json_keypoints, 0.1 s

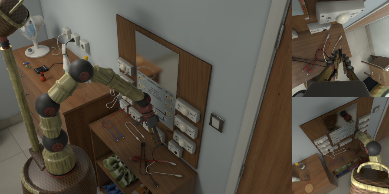R 532 -228 223, 5 -44 -90, -27 -87 41, 11. Base. Camera -300 -1181 1513, 49 63 -60, 79 -62 0
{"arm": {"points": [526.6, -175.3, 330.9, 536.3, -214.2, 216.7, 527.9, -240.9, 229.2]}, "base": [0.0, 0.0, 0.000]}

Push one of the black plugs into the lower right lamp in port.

{"arm": {"points": [553.8, -170.7, 317.9, 561.3, -220.6, 208.6, 560.2, -238.1, 218.3]}, "base": [-0.1, 0.0, 0.000]}
